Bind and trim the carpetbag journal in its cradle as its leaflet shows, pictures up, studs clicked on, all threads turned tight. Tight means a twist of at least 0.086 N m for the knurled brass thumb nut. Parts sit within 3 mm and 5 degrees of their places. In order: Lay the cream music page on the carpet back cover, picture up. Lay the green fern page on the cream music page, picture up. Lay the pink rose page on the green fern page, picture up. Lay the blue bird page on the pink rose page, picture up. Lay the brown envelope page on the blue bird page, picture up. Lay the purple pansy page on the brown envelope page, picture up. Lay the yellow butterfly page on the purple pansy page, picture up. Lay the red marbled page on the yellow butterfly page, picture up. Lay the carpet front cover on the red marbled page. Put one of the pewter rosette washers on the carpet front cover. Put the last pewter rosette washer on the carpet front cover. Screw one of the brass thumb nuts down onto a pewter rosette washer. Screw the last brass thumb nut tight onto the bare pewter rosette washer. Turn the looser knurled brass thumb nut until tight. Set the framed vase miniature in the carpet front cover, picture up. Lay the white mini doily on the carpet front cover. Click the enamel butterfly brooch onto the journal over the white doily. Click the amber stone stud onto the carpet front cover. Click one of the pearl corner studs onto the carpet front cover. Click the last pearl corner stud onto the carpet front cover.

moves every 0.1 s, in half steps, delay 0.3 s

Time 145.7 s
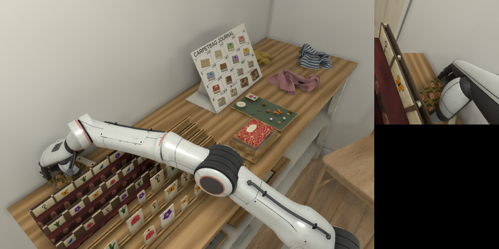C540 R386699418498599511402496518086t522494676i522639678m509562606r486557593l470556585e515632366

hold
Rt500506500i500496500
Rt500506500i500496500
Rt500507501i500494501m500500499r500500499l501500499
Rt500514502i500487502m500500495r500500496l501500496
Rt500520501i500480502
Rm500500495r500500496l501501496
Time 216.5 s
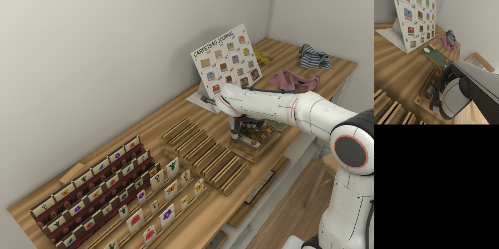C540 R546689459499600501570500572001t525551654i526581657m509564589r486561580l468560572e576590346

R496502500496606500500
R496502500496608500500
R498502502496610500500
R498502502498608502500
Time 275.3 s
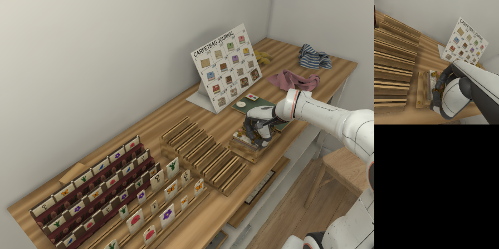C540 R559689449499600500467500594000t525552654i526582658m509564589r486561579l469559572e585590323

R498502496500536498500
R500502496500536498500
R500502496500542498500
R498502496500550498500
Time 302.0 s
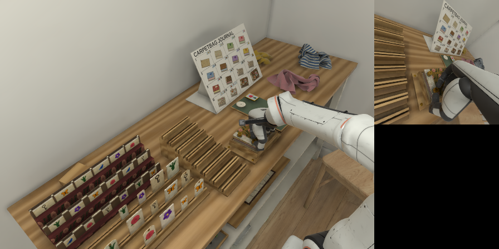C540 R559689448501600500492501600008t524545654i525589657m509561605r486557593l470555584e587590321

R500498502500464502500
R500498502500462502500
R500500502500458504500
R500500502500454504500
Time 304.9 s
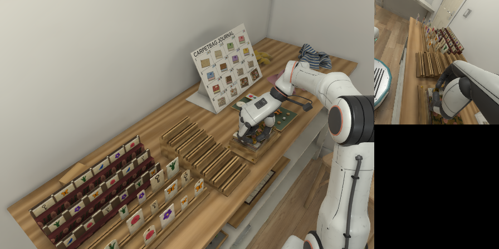C540 R558690450500600500403500476001t524550655i525584656m509561605r486557593l470555584e584595365

R504498496502570500500i501491496m500500495r500500496l501501496
R504498496502588500500m500500496r500501496
R505498494502590500500m500500496r499501496l500501497
R505498494502582500500m500500496r499501496l500501497
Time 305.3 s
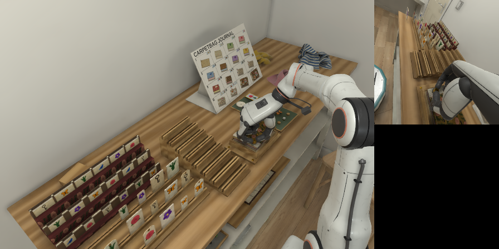C540 R558690450500600500400500494000t524551653i526582656m509561599r486557589l470556580e585593360

R505500494504574500500m500500496r499501496l500501497
R503500494504560498500i502490495m500501497r500501497l500501497
R503500494504550498500
R502500496502546498500m500502498r500502498l500501498
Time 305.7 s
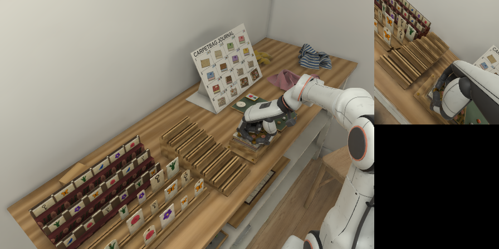C540 R558690450500600498417501555000t524552654i526582656m509562594r486558584l470558576e584590340

R503500494502544498500
R501500494502542498500
R500500496502538498500
R500502496500536500500
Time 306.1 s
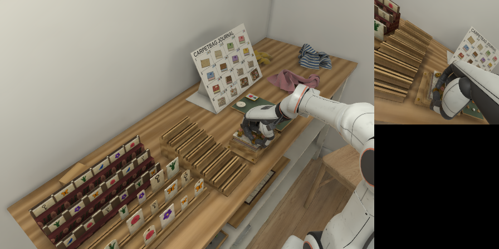C540 R559690449500600499446501584000t524552654i526582656m509563590r486559580l469559573e584589328

R500500496500536500500
R500500496500534498500
R501500494500534498500
R501502494500538498500
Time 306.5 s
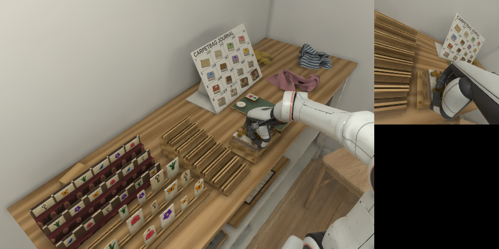C540 R559690449499600499474500597000t524552654i526582656m509564589r486560580l469559572e585590323

R500502496500540498500
R498502496500542498500
R500500496500540498500
R500500496500542498500
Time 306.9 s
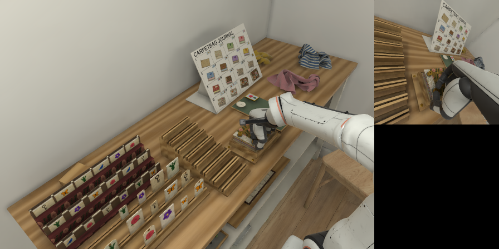C540 R559690449499600500501500600000t525552654i526582656m509564589r486560580l469559572e587590321

R498500496500560498500
R498502496498576498500
R498502496498588498500
R498500498498598498500
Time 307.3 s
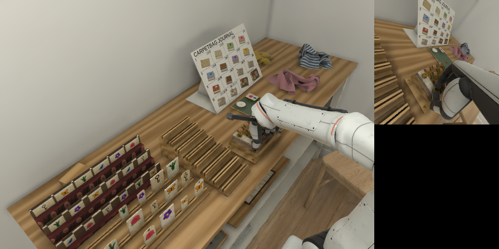C540 R559690448499600500532500595000t525552654i526582656m509564589r486560580l469559572e587590324

R496500500498602498500
R496502500496602498500
R496502500496602500500
R496502500496604500500
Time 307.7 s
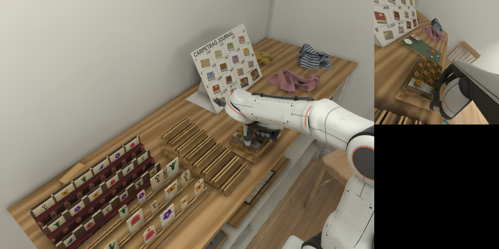C540 R558690448499600501583500555000t525552654i526582656m509564589r486560580l469559572e580590339

R498502502496600500500
R498502502498600500500
R498502504498604502500
R498502504498604502500
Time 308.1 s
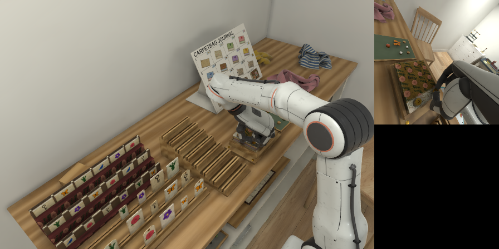C540 R557690448500600501598500480000t524551654i526581656m509564589r486560580l469559572e569595361

R500502504498604502500
R502502502500602502500
R502502502500600504500
R504502502500596504500
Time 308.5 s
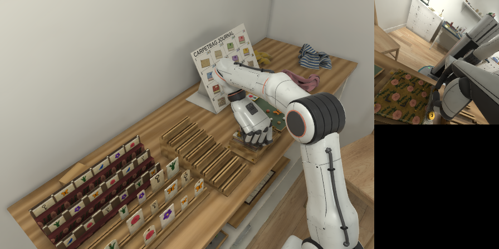C540 R557690448501600501556500417000t524551654i526581656m509564589r486560580l469559572e567603378

R504502502500586504500
R504500502502568504500
R504500500502546504500
R504500500502522502500
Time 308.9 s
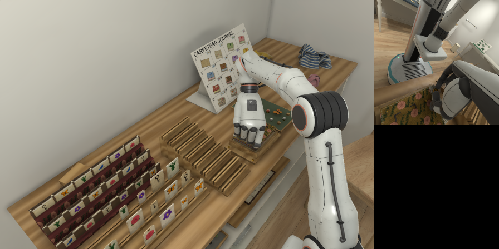C540 R557690449502600500484500401000t524551654i526581656m509564589r486560580l469559572e574605383

hold
hold
R502502498502498502500t502506498i502492496r499501500
Rt501502499i501497498r500501500
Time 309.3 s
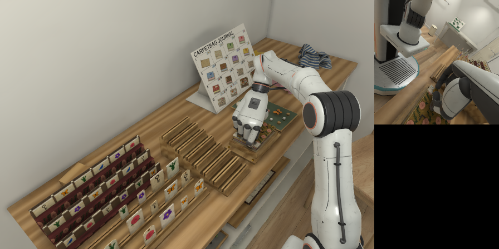C540 R557690450501600499449500414000t524551654i526581656m509564589r486560580l469559572e578603381

R502500498502496502500t500499500i500501500r500499500
R502498498500492500500t500499500r500499500
R500496498500474500500t500498500i499502500
R500496498500454500500t500498500i499502500
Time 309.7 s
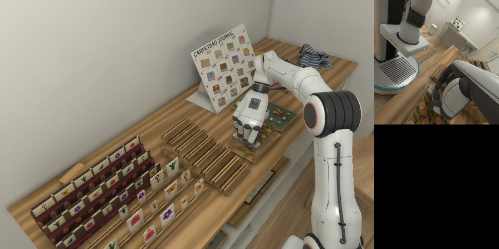C540 R557690450500600500450500414000t524551654i526581656m509564589r486561580l469559572e578603381

R498498498500432500500t500496500i499504500
R498500496500416500500t500497500m500500502r500500501l500499501
R498500496500406498500m500499507r500499503l500499502
R498500496498400496500i500501500m500499508r500498509l501497507
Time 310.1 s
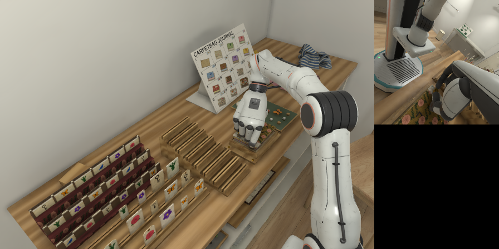C540 R557689449500600500467500405004t524549654i525584656m509564589r486560580l469559572e576604382

R499498494498398496500t501499501m500500509r500499507l501498505
R501498494500398498500m499500508r500499504l501498508
R503498494500396498500m500498506r500500503
R503498494500396496500m500499504l501499505
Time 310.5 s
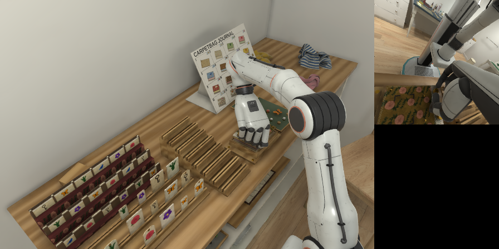C540 R557689449499600501536501407008t524546654i525587656m509563596r486558584l469558575e569604381

R502496496500398498500r500500503
R504496496500398498500m500501502r500500503
R504496496502398498500r500500503l500500501
R502498496502398500500
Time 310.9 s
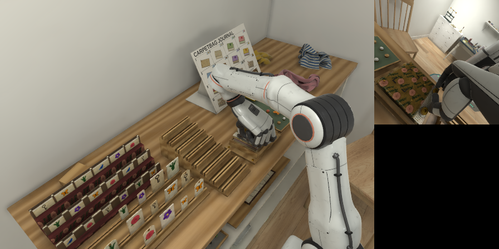C540 R557690448499600500591501459008t525545655i525588657m509561604r486558590l470555583e568597367

R502498498502398500500
R504498498502398502500
R504498498502406502500
R502498500504416502500
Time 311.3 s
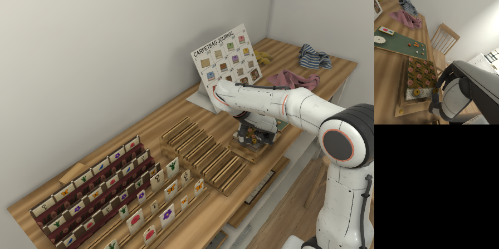C540 R558690448500600499594500535008t525545655i525588657m509562605r486557593l470555585e576591347

R500498500504426502500
R502498500504440502500
R502498500504454502500
R502498500502460502500
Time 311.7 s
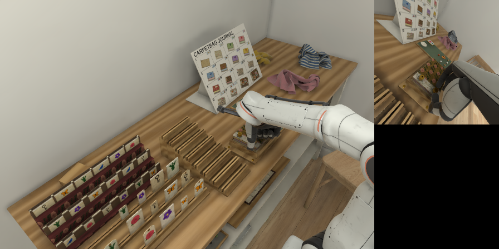C540 R559690448501600498548501588008t525545655i525588657m509562606r486557593l470555585e586589329

R502498500502462502500
R502498500502460502500
R500500502502462502500
R500500502502464502500
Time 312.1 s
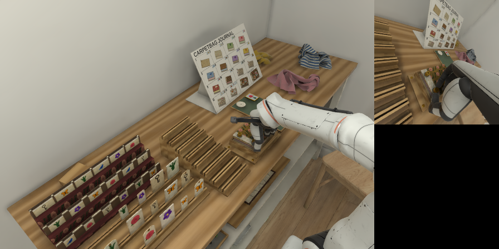C540 R559690448501600499511501599008t525545655i525588657m509562606r486557593l470555585e587590322

R502498502502470502500
R502498502502484502500
R500498500500496502500
hold
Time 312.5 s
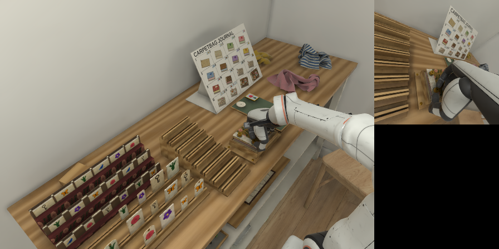C540 R559690449501600500481501598008t525545655i525588657m509562606r486557593l470555585e586590322

hold
R500500502t500504500i501496500
Rt500505500i501495500
R500500502500502502500i500495500
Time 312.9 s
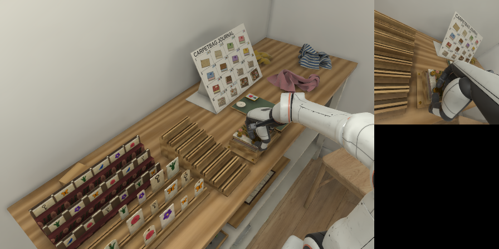C540 R559690449501600500474500597008t525545655i525588657m509562606r486557593l470555585e585590322

Rt500503500i499500500
R500500500500502500500t500498500
Rt500501498i501496498m500500499r500500499l501501499
R500500498500502500500t500505497i501492497m500499495r500500496l501501496
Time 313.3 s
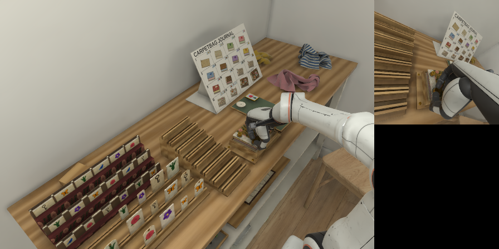C540 R559690449500600500475500597002t525550655i525584657m509562606r486557593l470555585e585590322

R500500498500506500500t501509496i502489495
R498500498500518500500m500500495r500500496l501501496
R498498496500530500500t501508497i502490496m500500495r500500496l501501496
R500498496500536500500r500500496
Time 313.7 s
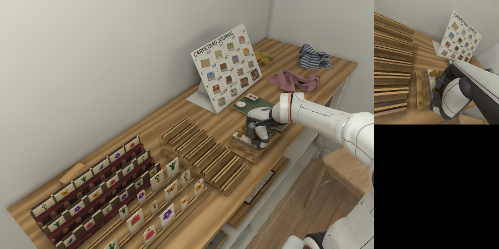C540 R559690449500600500477500597000t525551653i526583656m509562603r486558591l470556582e585590322

R500500498500538498500m500500496r500501496l500501497
R500500498500540498500m500500496r499501496l500501497
R498500498500542498500
R498500498500542498500m500500496r499501496l500501497
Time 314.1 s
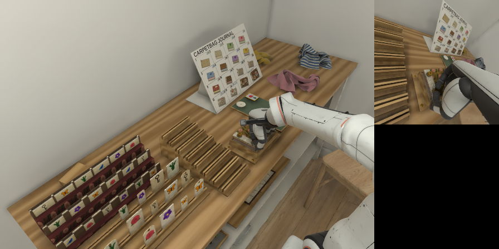C540 R559690449499600500499500600000t525552653i526582656m509561597r486557586l470557578e586590321

R498500498500550498500
R498500498500566498500m500501497r500502498l500501498
R498500498500578498500
R498500498498590498500m500502498r500502499
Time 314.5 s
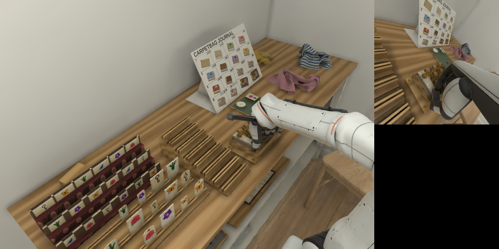C540 R559690449499600500532500595000t524552653i526582657m509562592r486559581l469559574e587590324

R496500500498596498500
R496500500498598498500
R496500502496600500500
R496500502496602500500
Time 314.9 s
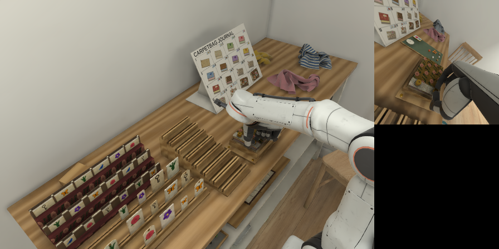C540 R558690448499600501581500559000t525551654i526581657m509563589r486560580l469559573e582589336

R496500502496600500500t502509497i502489495
R496502502496600500500
R498502504498600500500
R498502504498598500500
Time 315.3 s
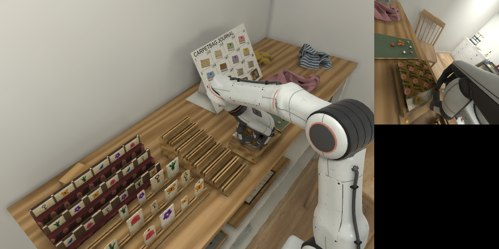C540 R557690448500600501599501486000t524551654i526581657m509564589r486561580l469559573e571593357

R500502504498598502500
R500502504498600502500
R502502504498600502500
R502502504500598502500
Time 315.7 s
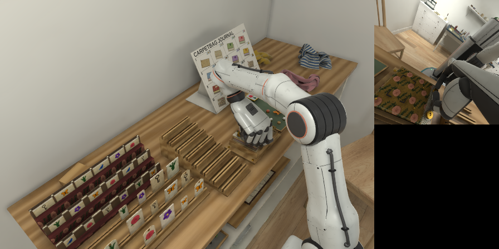C540 R557690449501600501563500422000t525552654i526581657m509564589r486561580l469559573e567601375

R504500504500594504500
R504500502500578504500
R504500502502558502500
R502500500502532502500
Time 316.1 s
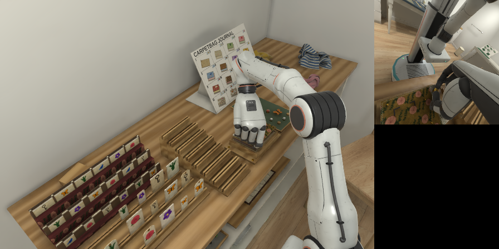C540 R556690449502600500493500400000t525552654i526581657m509564589r486561580l469559573e572605384

R502500500502512504500
hold
hold
Rt501505498i500494497
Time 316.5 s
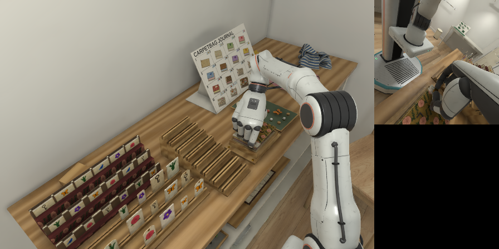C540 R556690450501600499458500409000t524552654i526581657m509564589r486561580l469559573e577604382

Rt500501500i500499500
Rt500499500i500501500
Rt500498500i500501500
Rt500497500i500501499
Rt500497500i500502500
Rt501495500i500506499m500499505r500498503l500499502
